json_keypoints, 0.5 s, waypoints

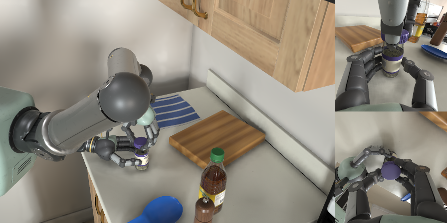R 285 -402 112, 0 -1 -100, 1 -100 1, 39, tips 0 -29 144, 23 17 146, 0 28 146, -23 15 146. L 286 -393 47, 18 -97 -15, -98 -19 0, 39, tips 0 30 145, 23 -27 147, 0 -27 147, -23 -27 147. Camera -509 -763 810, 79 27 -55, 34 -94 3
{"right": {"points": [285.2, -400.9, 232.2, 285.1, -372.3, 111.9, 285.8, -431.6, 112.4], "thumb": [0.0, -29.4, 144.5], "index": [23.0, 16.6, 146.4], "middle": [0.0, 27.6, 146.4], "ring": [-23.0, 14.9, 146.2]}, "left": {"points": [264.2, -276.6, 64.6, 257.2, -398.7, 46.9, 315.1, -387.8, 46.8], "thumb": [0.0, 29.8, 144.7], "index": [23.0, -26.6, 146.5], "middle": [0.0, -26.9, 146.6], "ring": [-23.0, -27.1, 146.6]}}

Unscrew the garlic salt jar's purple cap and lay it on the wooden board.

{"right": {"points": [285.1, -400.6, 245.6, 281.8, -379.4, 125.4, 288.7, -423.7, 125.7], "thumb": [0.0, -5.6, 136.5], "index": [23.0, 3.8, 141.6], "middle": [0.0, 14.3, 143.0], "ring": [-23.0, 3.2, 141.4]}, "left": {"points": [264.6, -276.4, 64.8, 264.0, -397.1, 46.7, 307.5, -389.2, 46.8], "thumb": [0.0, 4.8, 136.0], "index": [23.0, -13.9, 143.5], "middle": [0.0, -14.8, 143.1], "ring": [-23.0, -15.0, 143.1]}}
